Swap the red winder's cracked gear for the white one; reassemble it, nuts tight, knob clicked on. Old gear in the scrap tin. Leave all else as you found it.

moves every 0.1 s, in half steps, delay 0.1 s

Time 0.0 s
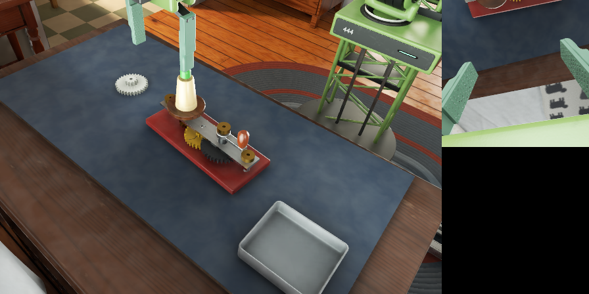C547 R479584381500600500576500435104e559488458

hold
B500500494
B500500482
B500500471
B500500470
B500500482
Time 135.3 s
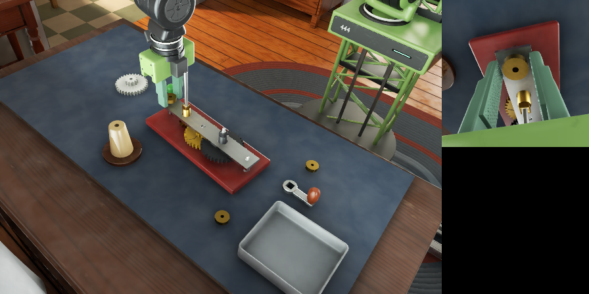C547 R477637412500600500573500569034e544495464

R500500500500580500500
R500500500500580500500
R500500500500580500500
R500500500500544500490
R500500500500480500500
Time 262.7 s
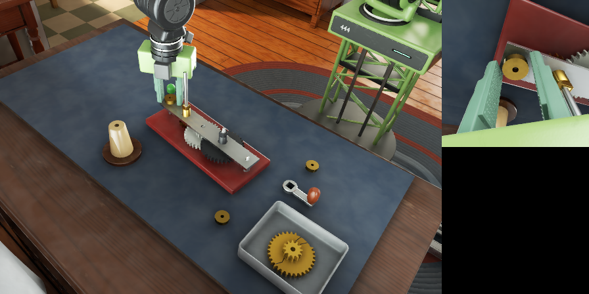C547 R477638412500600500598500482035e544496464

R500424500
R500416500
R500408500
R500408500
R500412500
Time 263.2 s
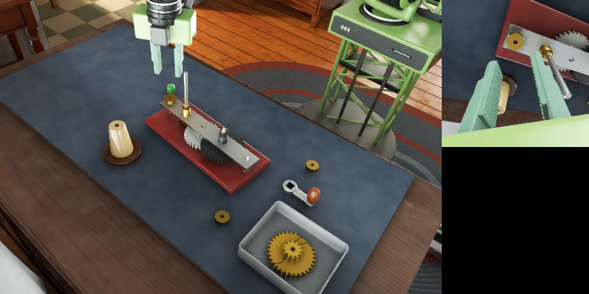C547 R477616412500600500598500482035e551487469

R501416496
R508440481500492500500
R515468464500482500500
R523506448500472500500
R527534436500466500500
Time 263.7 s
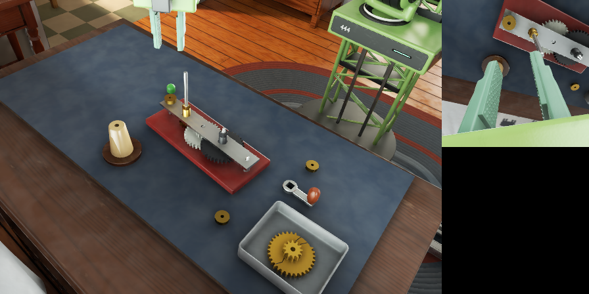C547 R479600407500600500600500491035e558480472

R532552423500462500500
R536556415500460500500
R538558414500458500500
R540558414500456500500
R538556414500456500500
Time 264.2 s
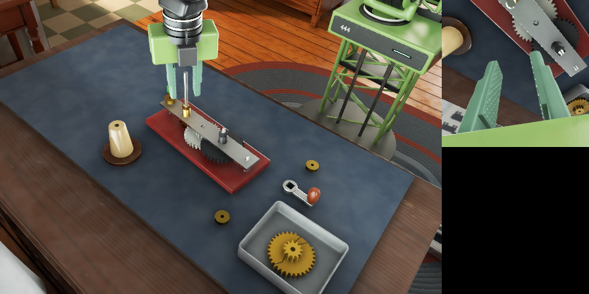C547 R489614385500600500596500528035e558489457

R538556412500456500500
R538556412498456500500
R538558414498458500500
R538558416498458500500
R538556416500458500500
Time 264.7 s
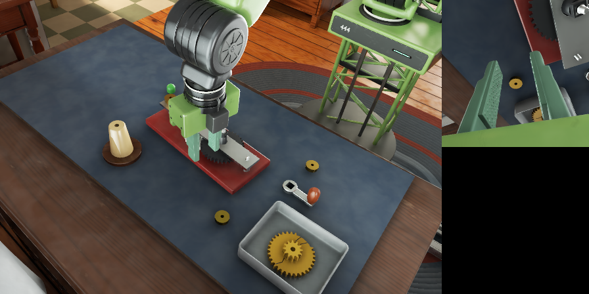C547 R499630362500600500577499564035e560503439

R534550421500460500500
R531546429498464500500
R523534448498474502500
R515522466500484502500
R507510485500492500500
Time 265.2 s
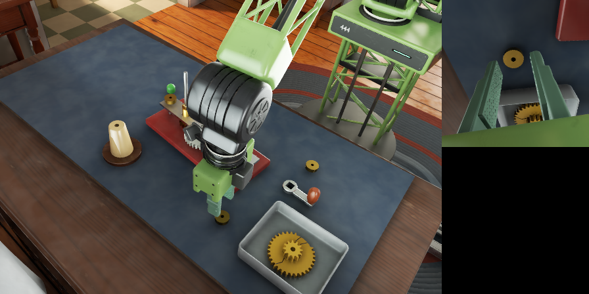C547 R507642343500600500553500585035e563516424

hold
R500500500
hold
hold
hold
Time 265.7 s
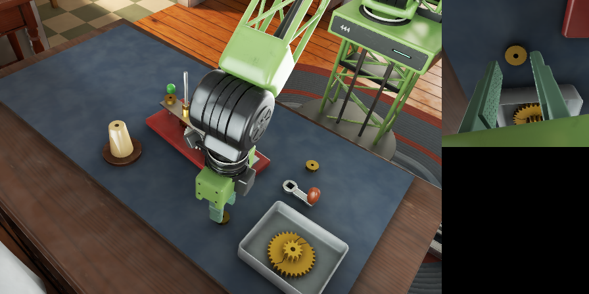C547 R507643342500600500551500586035e563518423

hold
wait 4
R500518500
R500536500
R500542500
R502532500
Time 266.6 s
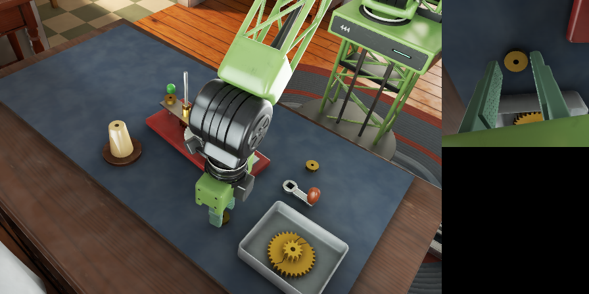C547 R507648342500600501551499586035e562520422

R500518500
R500508500
hold
R500500500500500500465
hold
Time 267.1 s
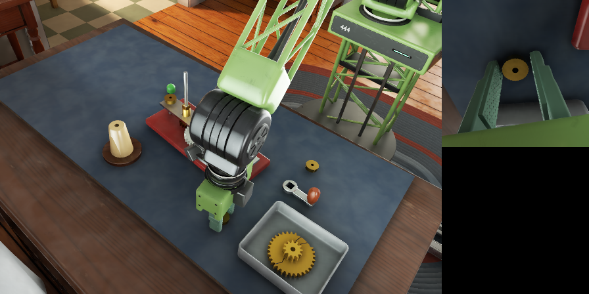C547 R507651342500600500551500586035e561522420

hold
hold
hold
hold
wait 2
R502480502500498500500
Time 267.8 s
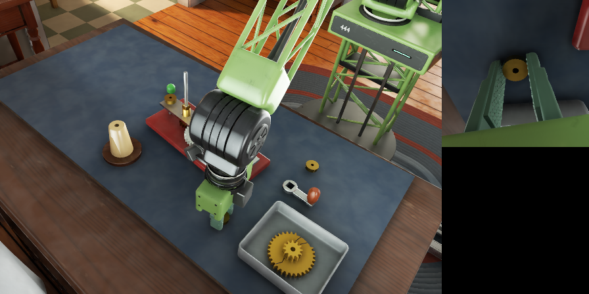C547 R507651342500600500551500586027e561522420

R503460505500494500500
R507450516498480500500
R510458529500462500500
R518466542500448500500
R523478549500438500500
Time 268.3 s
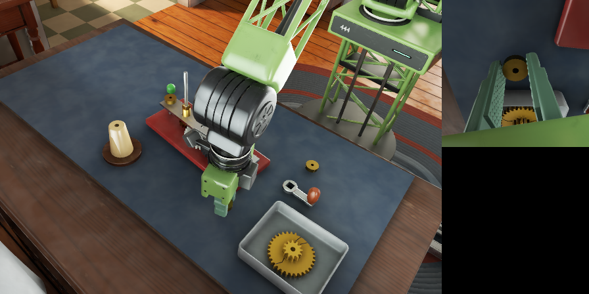C547 R509642346500600500537500593027e564515425

R522486553500432500500
R521484555500430500500
R523484556502430500500
R523484556502432500500
R521488547500440498500
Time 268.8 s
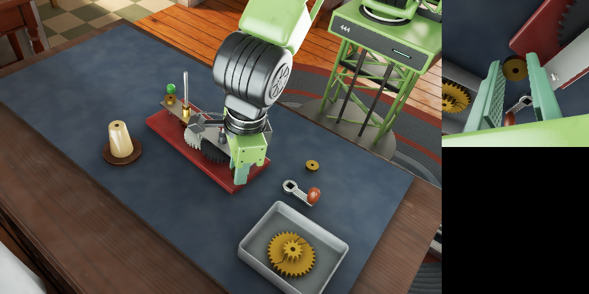C547 R515637360500600500475500597027e568502434

R516488540500450498500
R512492529500462500500
R509492518500474500500
R504496509
R502500502502496500500
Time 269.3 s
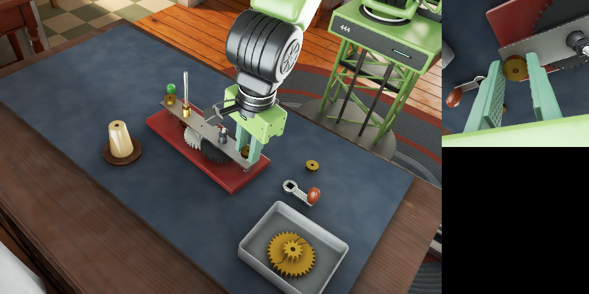C547 R519634370500600499437500578027e570494440

hold
R500500500500500500500
hold
hold
hold
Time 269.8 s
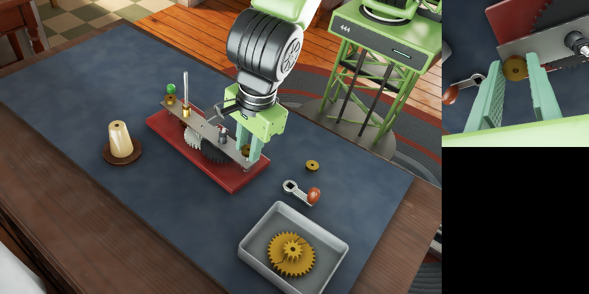C547 R519634370500600500436500577027e570494440

R502502500
R502506500
R500508498
R500508500
R500508500
R500508500
